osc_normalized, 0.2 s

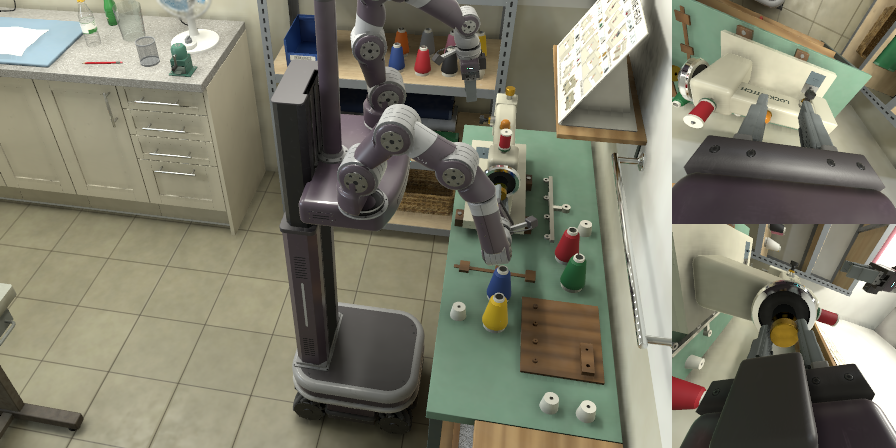R 408 -6 214, -1 100 0, -50 0 87, 37. L 299 251 377, 14 4 -99, -16 99 2, 43. Base. Camera 317 -1484 1418, -18 72 -67, 98 21 -4

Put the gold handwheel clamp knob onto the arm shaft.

[0.002, 0.019, 0.001, 0.000, 0.000, 0.000, 0.42, 0.000, 0.000, 0.000, 0.000, 0.000, 0.000, 0.08, 0.000, 0.000, 0.000]
